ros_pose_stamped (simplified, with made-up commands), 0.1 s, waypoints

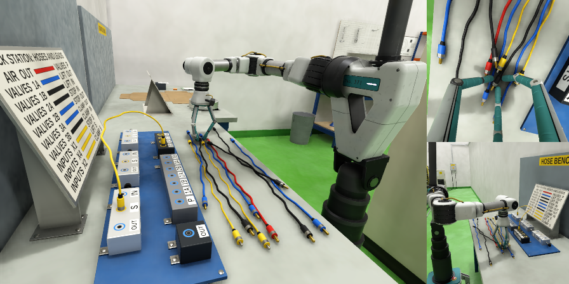R 445 -407 17, 0 0 -100, 98 -21 0, 24, tips 0 -18 200, 16 9 199, -16 9 200. Base. Camera 682 523 354, -29 -89 -35, -96 29 6
pose: {position: {x: 0.4448, y: -0.4070, z: 0.0169}, orientation: {x: 0.777, y: 0.629, z: -0.001, w: 0.000}}
gripper: {position: 0.0238}
thumb: {thumb_x: 0.0000, thumb_y: -0.0184, thumb_z: 0.1995}
index: {index_x: 0.0158, index_y: 0.0090, index_z: 0.1993}
middle: {middle_x: -0.0158, middle_y: 0.0093, middle_z: 0.1999}
base: {forward: 0.0000, left: 0.0000, turn_left: 0.000}

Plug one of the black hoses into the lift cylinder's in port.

pose: {position: {x: 0.4450, y: -0.4072, z: 0.0161}, orientation: {x: 0.778, y: 0.628, z: -0.002, w: -0.001}}
gripper: {position: 0.0198}
thumb: {thumb_x: 0.0000, thumb_y: -0.0154, thumb_z: 0.1995}
index: {index_x: 0.0138, index_y: 0.0080, index_z: 0.1993}
middle: {middle_x: -0.0128, middle_y: 0.0074, middle_z: 0.1999}
